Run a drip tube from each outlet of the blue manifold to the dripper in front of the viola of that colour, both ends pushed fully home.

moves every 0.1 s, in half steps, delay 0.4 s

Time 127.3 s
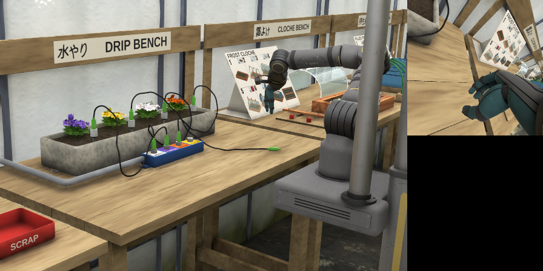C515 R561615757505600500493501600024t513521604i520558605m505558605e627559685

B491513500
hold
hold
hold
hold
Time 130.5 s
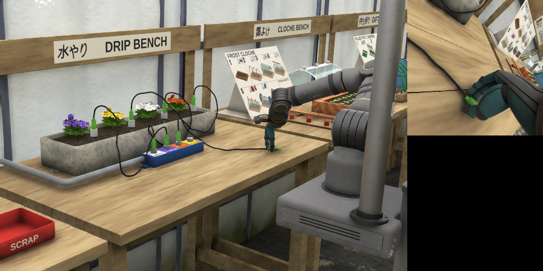C515 R559642735505600500493500600018t513525604i520557605m505554605e625568671

Rt500498500i499494500m500501500
Ri499494500
Ri499493500
Ri500492499
hold
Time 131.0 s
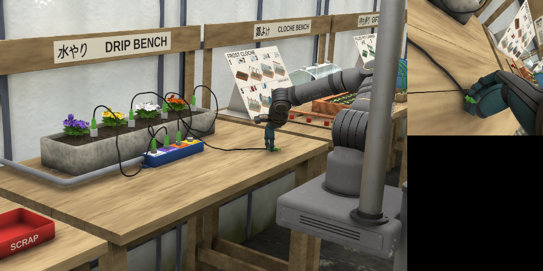C515 R559642735505600500493500600012t513527604i521553606m505550605e625568671

Rt500508499i499495498m500496499
Rt501516496i498494497m500493497
Rt502520493i497491496m500491496
Rt502519493i497490496m500491496
R500496500
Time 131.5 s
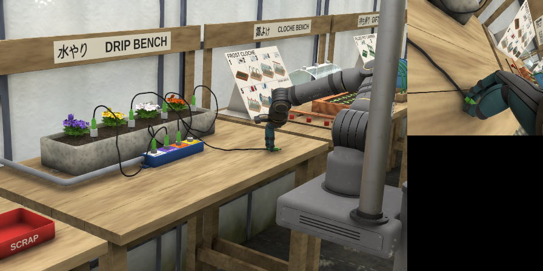C515 R559642735505600500493500600012t513524604i521546606m505552605e625568671

R500488500i498489496
R500470500
R500454500e507484488
R500446500e507484488
R500452500
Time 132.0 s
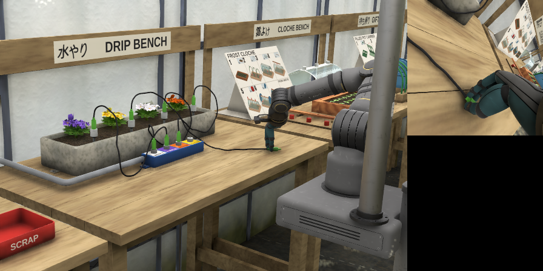C515 R559642734505600500493501600007t513528604i519546606m506549604e625568671

R500468500
hold
R499496502
hold
hold
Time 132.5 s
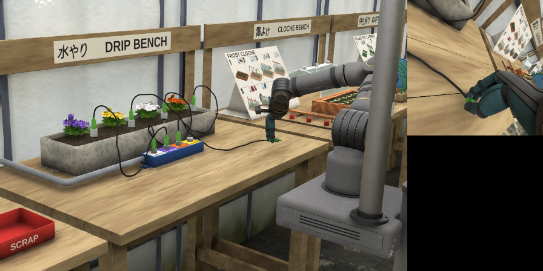C515 R559632734505600500493501600007t512528604i521545606m506549605e626564669

R486482502497500513500
R469468501496500528500
R448472503495500549500
R429490503494500564500
R420504506492500572500
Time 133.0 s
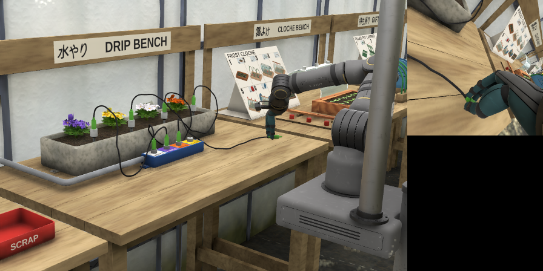C515 R559631735505600500493501600007t512528604i521545606m506549605e626564669

R414508507493500575500e523580520
R403504508491500577500e512588524
R390496509491500577500e494596531
R377488509491500577500e477594533
R369484510493500575500e459604537
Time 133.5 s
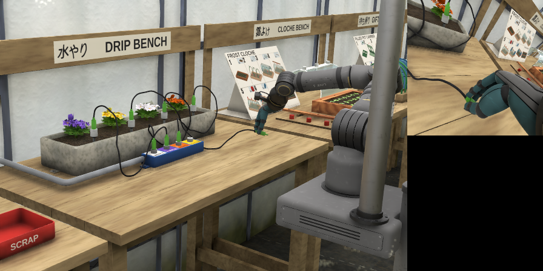C515 R546627735469595495493503600007t512528604i521545606m506549605e630571669

R364480506494500576500
R363478498493502575500
R378472472493502575500
R399472447493502568500e434656477
R435492447495502552500e455618470
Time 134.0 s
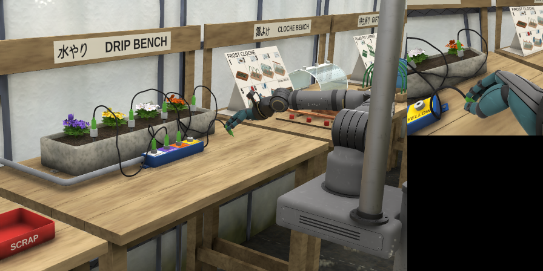C515 R516624737418556489490505599007t512528604i521545606m506549605e625597678

R461516462497502533500e471566478
R482524481e489530489
R492514491
hold
hold
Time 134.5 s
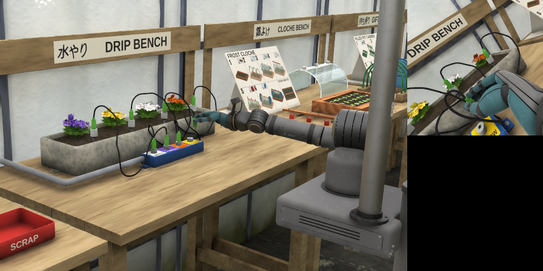C515 R493619729401508488489505599007t512528604i521545606m506549605e613624675

hold
R502508501499500504500e503500500
R502514501498500506500e503500500
R502518501498498506500e501502498
R500514500
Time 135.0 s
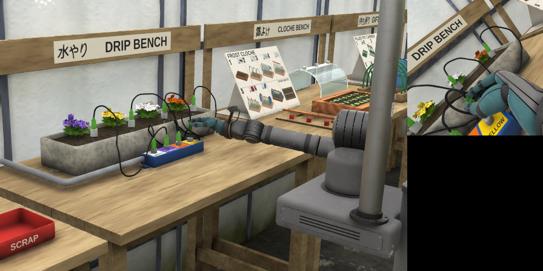C515 R491621727401504488489505599007t512528604i521545606m506549605e612626675

R500512500e500500500
R500510500e500500500
R500510500e502498501
R500512500
R498514499e500500500
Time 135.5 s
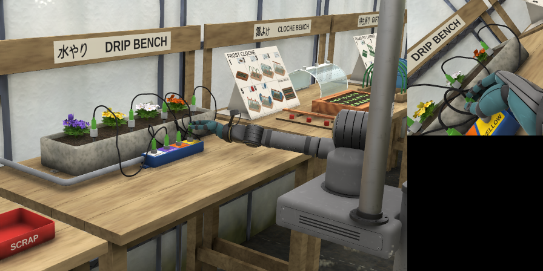C515 R492624727401501488488506599007t512528604i521545606m506549605e612626674

R498516499
R498516499
hold
R497510500
hold
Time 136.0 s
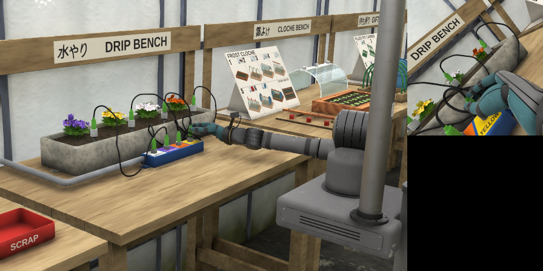C515 R492625727401500488488505599007t513528604i521545606m506550605e612626674

hold
R496510499498500496500t503527488i495485493m498486494e501484508
R496512499496500492500t503530485i495483492m498485492
R497516498m498484492
R497522498t503531484
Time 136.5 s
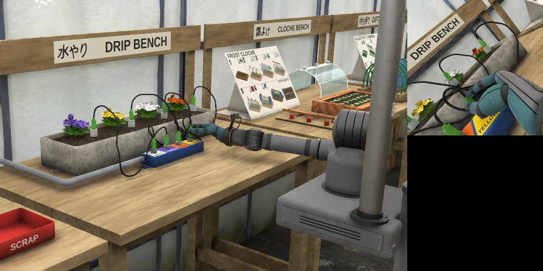C515 R492626727401500488488505599007t513528604i521546606m506550605e612627674

R496528495t503530485i494482492e500508497
R496532492e499512494
R495534491e501510496
R496532489e499510494
Re500508497
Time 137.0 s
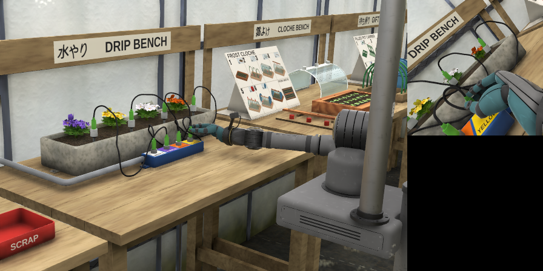C515 R492627727401502488488506599006t514530604i521547606m504550606e613623676

hold
Rt500524488i491480492
Rt499519491i491482493m501484493
hold
Rt499514494m501487494
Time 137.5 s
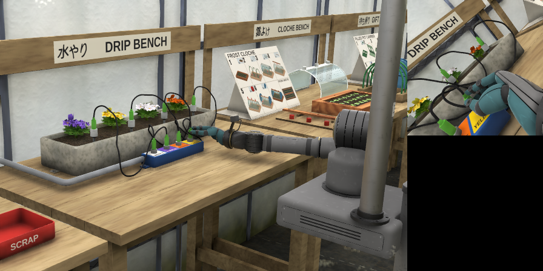C515 R493629727401502489489505599004t516534603i525549607m503552606e613625675

R486512492t498509497i497486495m501489495
R485504493t497503499i498489496m500492497
R486496495t497501500i498491497m500494498
R484492495e496476512
R485490493e494478511
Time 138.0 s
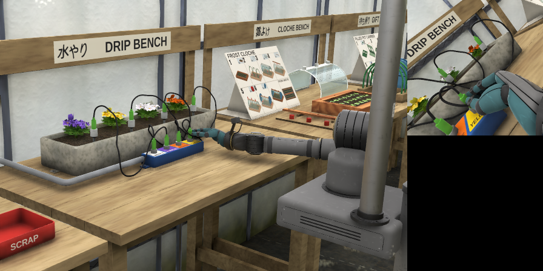C515 R493630727401502489489506599000t516536602i521548607m505550606e614625675

R485492493e494484508
hold
hold
hold
R486500489t501503499
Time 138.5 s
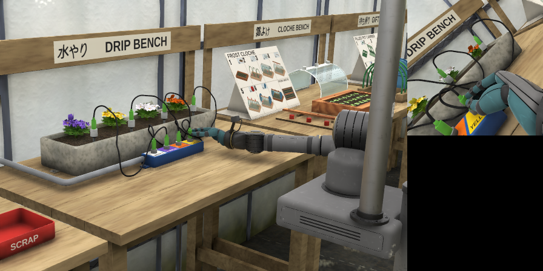C515 R493630728401503489489507599000t513534603i521544606m506547606e614622676

R487502487t501498500i500502500m499502499
Rt501491501i500510500m500508500
Rt500487501i500514500m500510500
R487500490t500487501i500513499m500509500
Rt500493501i499509499m500507500
Ri499503499
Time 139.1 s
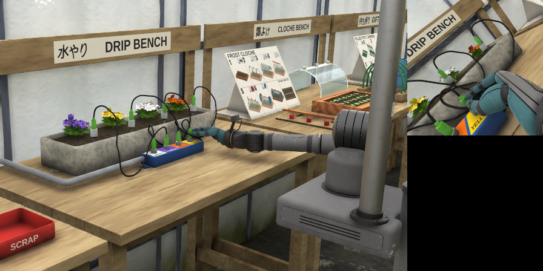C515 R493629728401503489489507599000t513534603i521545606m505548605e614621676

Ri499500500m500500501
Ri500498501m500498500
R502500501
Rt500500499i500499500
R502500501
hold
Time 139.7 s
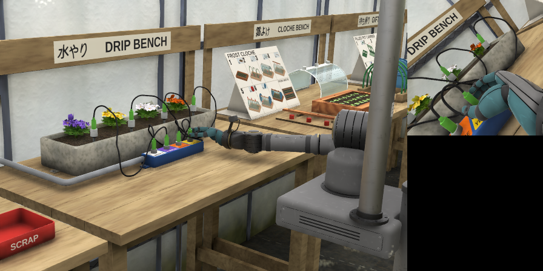C515 R491630726401503488488507599026t513520605i520559605m506559606e613621676

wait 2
R528486504i500501500m500501500
R552466505500502500500
R558438507503508500500
R539416505507514498500
R510404503510518497500
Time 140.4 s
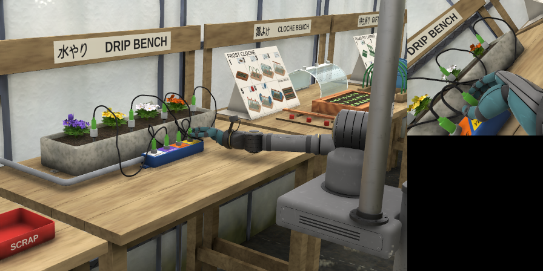C515 R493629726401503488488507599025t513521604i520558605m506558605e614621676

R487406507511520499500
R456430527508514499500
R432458546
R416482559
R411492560500502500500
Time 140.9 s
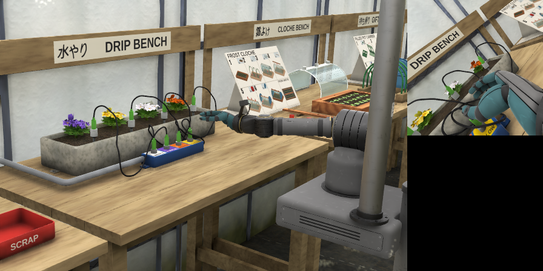C515 R501613728400505497497503600026t513521604i520558605m506559605e622609678

R407498549
R403502534
R414504517
R432506506
R462504501
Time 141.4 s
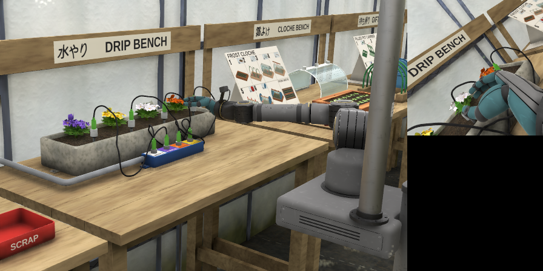C515 R482606740400505502502500600026t513521604i520559605m506559605e601600684

hold
hold
hold
R499502502t500503500i500496500m500495500
R496502502
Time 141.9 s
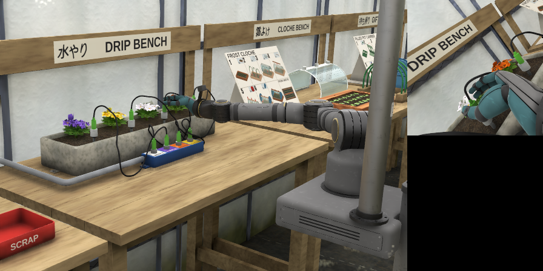C515 R469606742400505502502500600026t513521604i520559605m506559605e587601683

Ri500495500m500495500
Rt499503501i500495500m500495500
Ri500495500m500495500
Rt500503500i500495500m500495500
Rt500505500i500495500m500499500
Rt500506500i500495500
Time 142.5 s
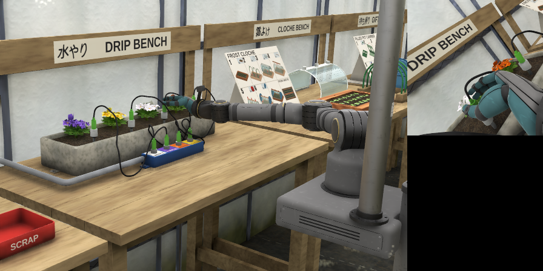C515 R468607742400505502502500600018t513523604i520554605m506554605e586601683

Ri500495500
Rt500505500i500495500
Rt500501499i500494499
Ri500493498
Rt500505499i499497499m500497499
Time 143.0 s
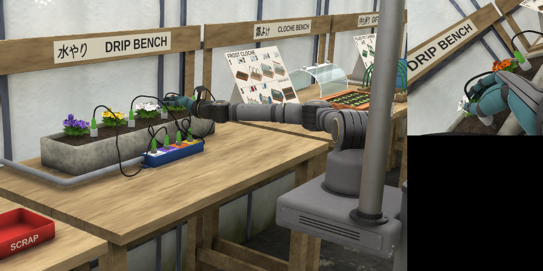C515 R468607742400505502502500600008t513528605i520547605m506551606e586601683

R498498499t500511497i498496498m499495498
Rt501512497i497496498
hold
hold
R500500500497500498500t501513496i498494498m500495498
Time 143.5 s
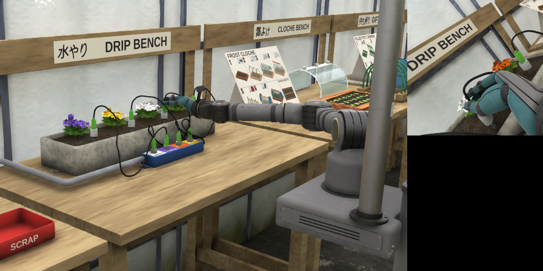C515 R468607742400505502502500600004t513530605i521543606m506550605e586601683

R499502502494500495500t502519492i498490496m500492496
R499508502t503524490i497488495m500490495
R498514499
R500518497t502524489i496488495m499489495
R500524497t503527487i496486494m498487494
R498528499t502529484i495484492m498485492
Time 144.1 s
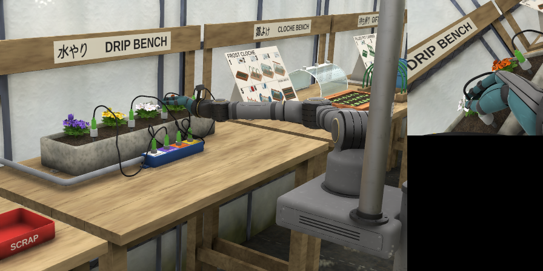C515 R468607742400507502502503600002t513532605i521543605m506549605e585598683

R498532499t502530483m499484491
R500532497i497481491
R502534497
R504534498
hold
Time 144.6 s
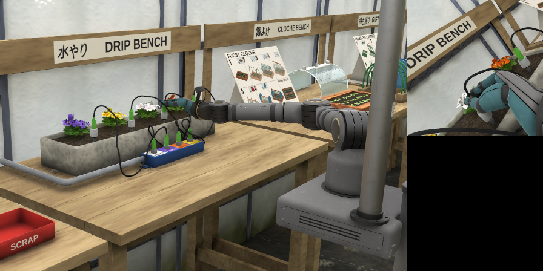C515 R467608741400507502502502600000t518536604i518545606m503550606e585600682

hold
hold
R503514502t497522488i495483492m501485492
R504500505t494507496i497494497m501494496
R504492505t491488501i500508499m501505499
R506490505t492481502i501515500m501509500
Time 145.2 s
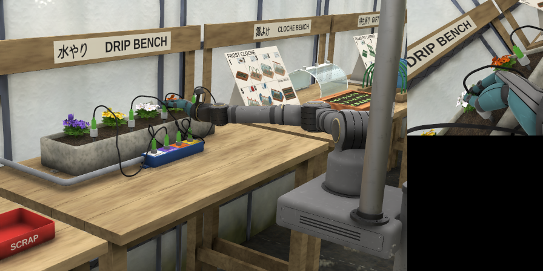C515 R467609741400506502502501600000t522538603i522547607m503551606e584602682

R505490504t492480502i501515499m501509500
R503494502i500508499m500505500
Rt499496500i500501500
Ri500499500
Rt500502500
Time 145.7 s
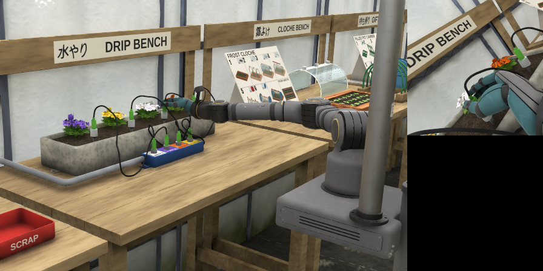C515 R468608742400508502502503600024t514522604i520559606m506558605e585599683

R503498500t500501500
R524496498
R552492497
R584486489
R601478477
R605468455
